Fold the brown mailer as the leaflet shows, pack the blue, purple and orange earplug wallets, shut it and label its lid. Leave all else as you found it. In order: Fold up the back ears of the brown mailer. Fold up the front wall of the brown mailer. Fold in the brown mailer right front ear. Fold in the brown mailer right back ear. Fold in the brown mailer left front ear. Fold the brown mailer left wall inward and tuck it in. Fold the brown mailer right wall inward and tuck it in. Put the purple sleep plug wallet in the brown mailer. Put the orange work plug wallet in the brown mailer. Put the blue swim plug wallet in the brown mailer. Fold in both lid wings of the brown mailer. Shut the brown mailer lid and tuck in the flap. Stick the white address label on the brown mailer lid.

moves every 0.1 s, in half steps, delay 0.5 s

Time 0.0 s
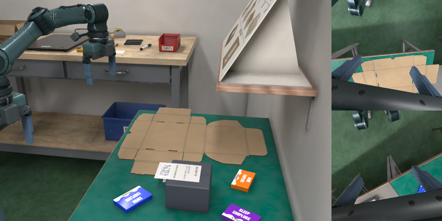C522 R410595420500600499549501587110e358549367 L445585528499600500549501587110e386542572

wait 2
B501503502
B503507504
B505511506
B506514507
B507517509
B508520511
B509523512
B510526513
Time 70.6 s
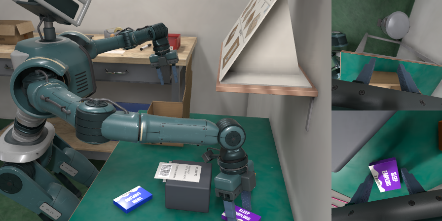C522 R544637413516598486562501578061e461575422 L504610590521598497597479485050e456576655

R500500500500500500497
hold
R500500500500500500497
hold
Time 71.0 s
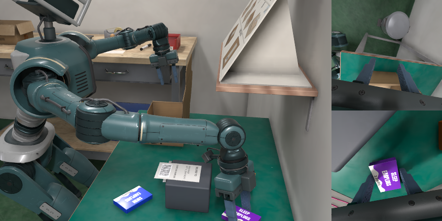C522 R544637413516598486562501578055e461575422 L504610590521598497597479485050e456576655

R500496504501500498497
R502476532502496492500
R507456563501492485500
R514460587500492482497e490480493
R520476598499492484500
R518488602500490487500
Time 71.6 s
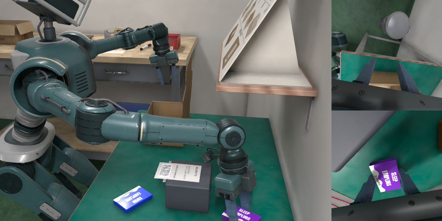C522 R544637413516598486562501578051e461575422 L504610590521598497597479485050e456576655

R513490604500490487500
R499488604500490487500
R481484600501490489500
R457478586503490493500
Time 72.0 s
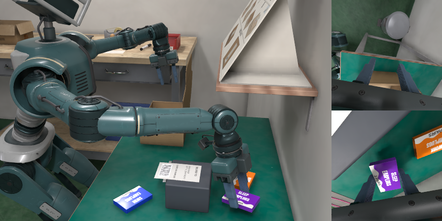C522 R546631425526596488559494581051e458572420 L504610590521598497597479485050e456576655

R433474570504488495500
R417470549505488498500e457488469
R408470536506490501500e453488469
R402470529505490503500
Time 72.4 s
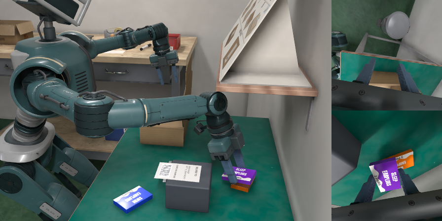C522 R549628448537592489552489585051e461571422 L504610590521598497597479485050e456576655

R401474526504490506500
R403474531503490508500
R405476541501490507500
R412482554500488509500
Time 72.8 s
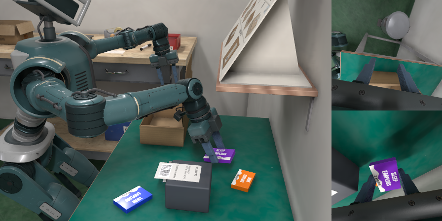C522 R536622464541591495544485589051e456569418 L504610590521598497597479485050e456576655

R423486568500488509500
R443492583498488510500e552470536
R459498596495488511500e575460556
R476504602493488510500
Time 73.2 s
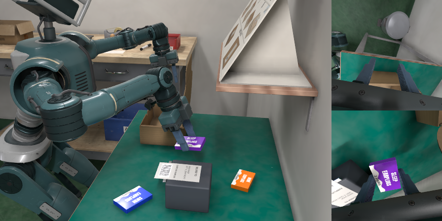C522 R515616471539592501538483591051e446569413 L504610590521598497597479485050e456576655

R489506603494488508500
R499506604494490508500
R506508605494490508500
R511508603494490508500
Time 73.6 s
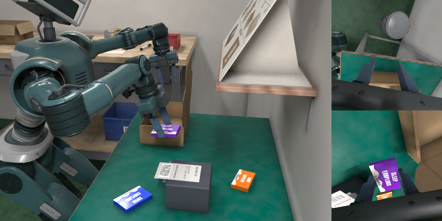C522 R499613486534594504531485594051e450565415 L504610590521598497597479485050e456576655

R514508600494492508500e553486607
R515506589495492506500
R512506572496492505500
R507504541498496504500
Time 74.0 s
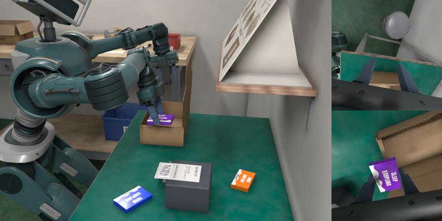C522 R496614508528596501523493597051e469558434 L504610590521598497597479485050e456576654

hold
hold
hold
R500534500
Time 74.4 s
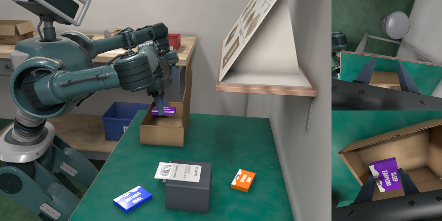C522 R499615529522598497517499598051e481556457 L504610590521598497597479485050e456576655

R497566501
R497578501
R498570499
R500556500
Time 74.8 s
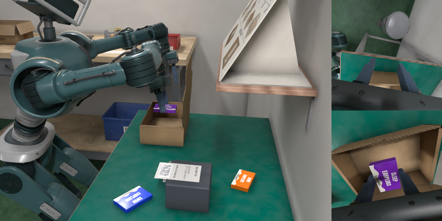C522 R500616535520598496516500599051e483556462 L504610590521598497597479485050e456576655

R500540500500500500508
R500520500
R500506500
hold
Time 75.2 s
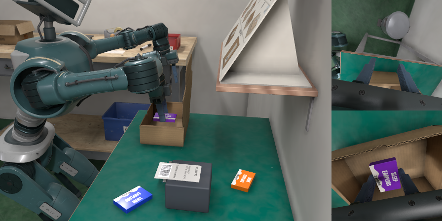C522 R500627535520598496516500599051e485562463 L504610590521598497597479485050e456576655

hold
hold
hold
hold
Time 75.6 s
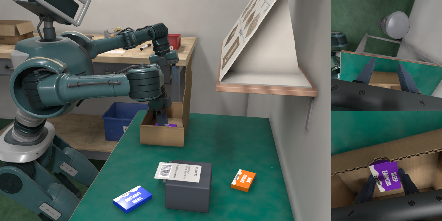C522 R499636535520598496516500599051e486567463 L504610590521598497597479485050e456576655

hold
hold
R500448500
R500398496501498498500
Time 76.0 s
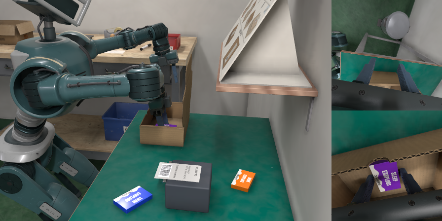C522 R499636535520598496516500599059e486567463 L504610590521598497597479485050e456576655

R501384474502498496500
R504394449503500495540e468448442
R505406429503502493540e457454424
R505414416504504491540
R505418410504504491500
R510422405504504491500
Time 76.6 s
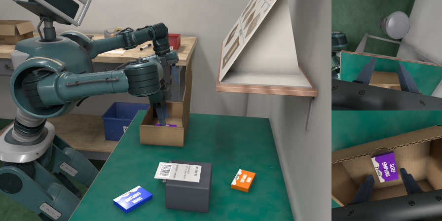C522 R500625534521598497515500599059e485561462 L504610590521598497597479485050e456576655

R517430399504506491500
R525438397502506490500
R538452396499506488500e443510439
R552470396494506488500e452514453
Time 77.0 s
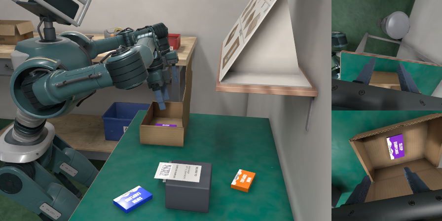C522 R500604520526596500516496599080e475552446 L504610590521598497597479485050e456576655

R570500405492506489500e471522468
R582530417489506490500e487526481
R587556433488506492500
R587574448488504492500
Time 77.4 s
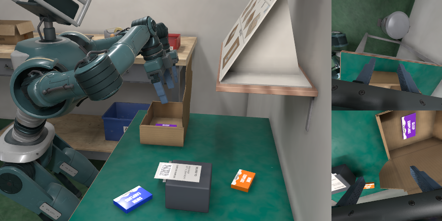C522 R504588499533594502519491598102e462552428 L504610590521598497597479485050e456576655

R582586462490504493500
R577594468491504496500
R574598471493506497500
R571598467496508498500
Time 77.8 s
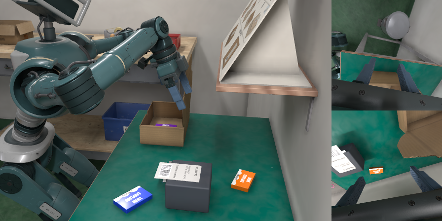C522 R517587478540591496523494597102e454557420 L504610590521598497597479485050e456576655

R567596461504512506500
R561590456510518516500
R551566458516522527500
R539540465519524535500
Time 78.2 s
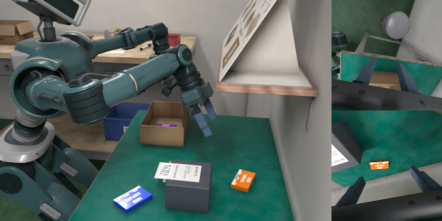C522 R535605467543589487526501597102e459563422 L504610590521598497597479485050e456576655

R522518482514516527500
hold
R500500500
hold
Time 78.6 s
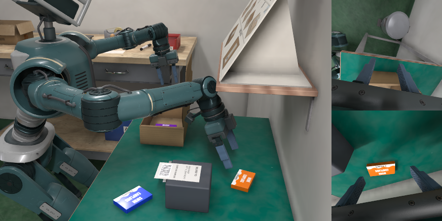C522 R549625458537592485535501594102e466571426 L504610590521598497597479485050e456576655

R500502500
R499514497500502500500
R497530496
R500534496
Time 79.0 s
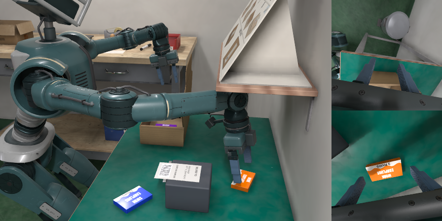C522 R554630453518598491545500589102e473573435 L504610590521598497597479485050e456576655

R504528497500500500497
R503516499
R502506501500500500497
hold
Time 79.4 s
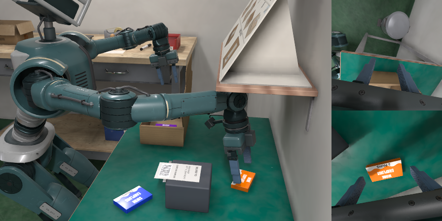C522 R554631453519598490546500589102e473573435 L504610590521598497597479485050e456576655

R500500500500500500497
hold
R500500500500500500497
hold
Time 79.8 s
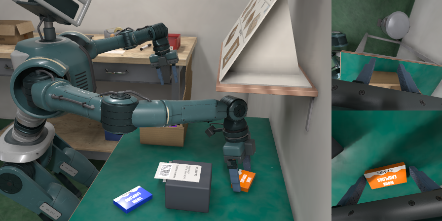C522 R554637452518598490546500589099e473576435 L504610590521598497597479485050e456576655

R500500500500500500497
hold
R500500500500500500497
hold
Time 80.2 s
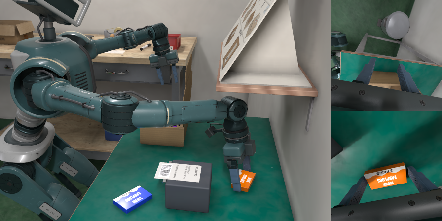C522 R554637452518598490546500589093e473576435 L504610590521598497597479485050e456576655

R500500500500500500497
hold
R499498502500500500497
R486482524504500497500e490484489
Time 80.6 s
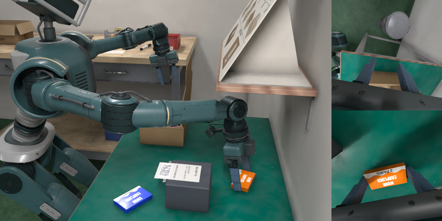C522 R554637452518598490546500589087e473576435 L504610590521598497597479485050e456576655

R468462553510500494497
R442462561515504492500
R421474555519508489500
R407482542520512490500
R401482530519516493500
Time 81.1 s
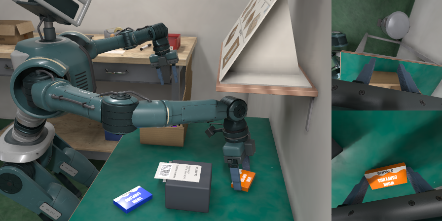C522 R554637453518598491546500589083e473576435 L504610590521598497597479485050e456576655

R398482522516522494500
R397482520513528495500
R400476523512532499500
R404472530508536502500
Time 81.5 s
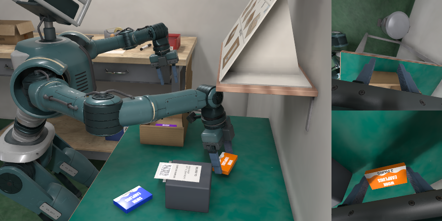C522 R540630465526597501549486586083e465572426 L504610590521598497597479485050e456576655

R410472541505544504500e493484497
R417468553502548505500e524472516
R432468569498550510500
R448472581494552513500
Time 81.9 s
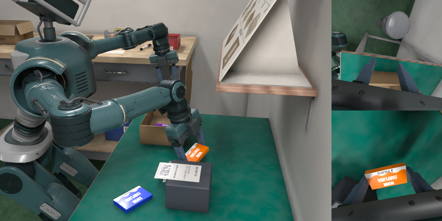C522 R519626471531595507562474574083e450573415 L504610590521598497597479485050e456576655

R468476591493550514500
R482482598492548516500
R497490600493548519500
R507498601494546522500e573478621
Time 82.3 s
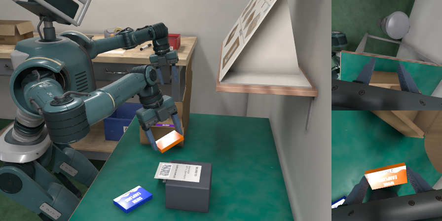C522 R500619481530595499583474549083e448570413 L504610590521598497597479485050e456576655

R516506592495542520500
R519510576497538516500
R513510546499524511500
R505506518
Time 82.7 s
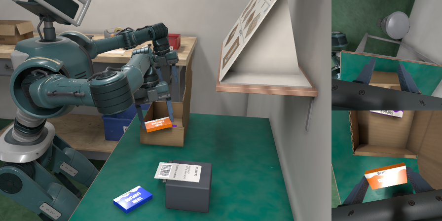C522 R494614501517597485598486516083e469562433 L504610590521598497597479485050e456576655

hold
hold
R502534496503500499500
R503566495
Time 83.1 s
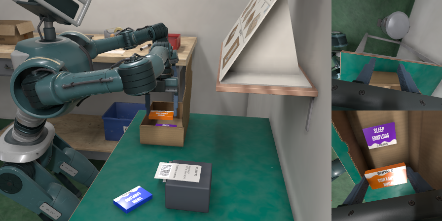C522 R497616519497598479599500486083e482560456 L504610590521598497597479485050e456576655

R502578496
R502570501501500498500
R501556503
R500540500500500500508
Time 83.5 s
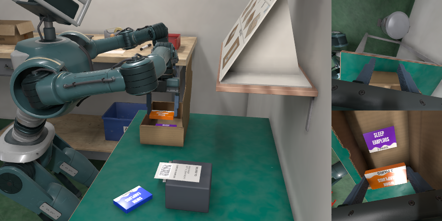C522 R498617520497598479599500485083e483560459 L504610590521598497597479485050e456576655

R500520500
R500506500
hold
hold
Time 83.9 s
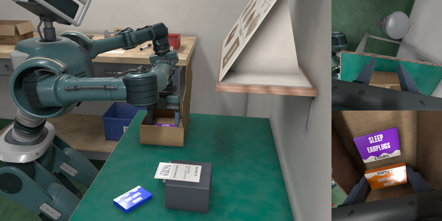C522 R498633520497598480599500485083e484568458 L504610590521598497597479485050e456576655

hold
R500450500
R498404495500498500500
R487402472503488499500
R473428445504476500515
R466460417504470500500e454482410
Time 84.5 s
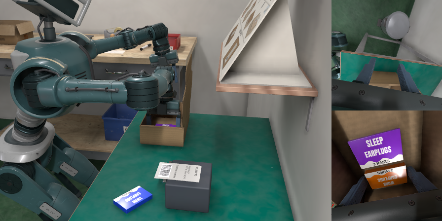C522 R498636520497598480599500485091e485571458 L504610590521598497597479485050e456576655

R464486399504468500500e440500394
R466504391506468501500e425516387
R469510388505468503500e413524390
R474514388505468503500e402532400
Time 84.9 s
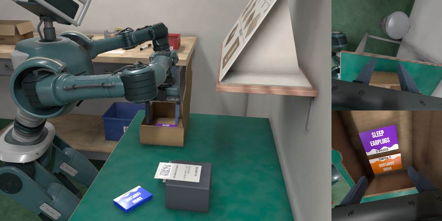C522 R497621517498598481599500488091e483564455 L504610590521598497597479485050e456576655

R477516389505468503500e389532407
R478518388506466505500
R480518389506466505500
R481518387505468504500
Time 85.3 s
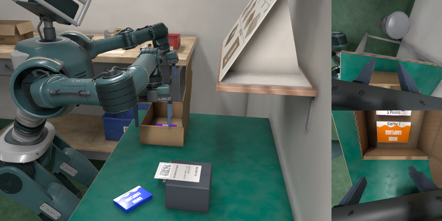C522 R489616497502599485599499512099e470563433 L504610590521598497597479485050e456576655

R483518388505468504500
R485518387505468503500
R489518388505468503500
R496516401505472503500
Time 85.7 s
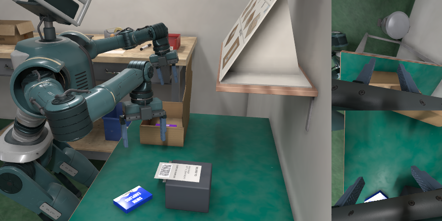C522 R483620473503600492593500536106e446570412 L504610590521598497597479485050e456576655

R504512422503478504500
R504506455501486503500
hold
hold
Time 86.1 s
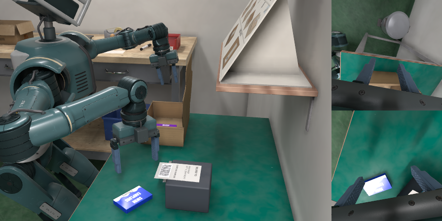C522 R479624448501600497582500557106e420576404 L504610590521598497597479485050e456576655

hold
hold
hold
R502500501
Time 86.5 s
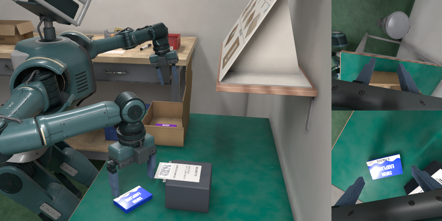C522 R479626432499600501572500570106e410578404 L504610590521598497597479485050e456576655

hold
hold
hold
R495530506498502499500
R491556509499504497500e488506501
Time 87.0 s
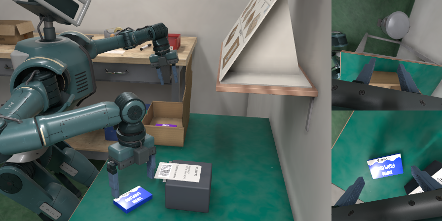C522 R479626432499600501571500570106e410578404 L504610590521598497597479485050e456576655

R492554507e490506502
R497538501500500500497e496504503
R500520500
R500506500500500500497
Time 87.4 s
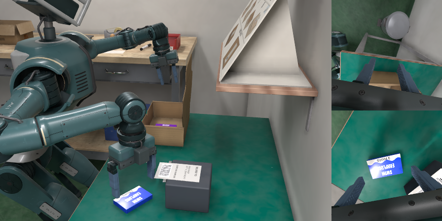C522 R479627432500600500571500570106e410578404 L504610590521598497597479485050e456576655

hold
R500500500500500500497
hold
R500500500500500500497
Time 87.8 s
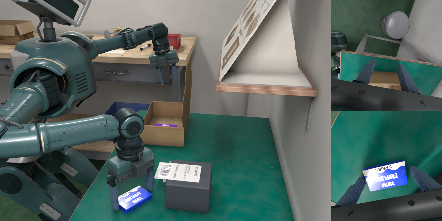C522 R478637433500600500572500569103e409579404 L504610590521598497597479485050e456576654

hold
R500500500500500500497
hold
R500500500500500500497
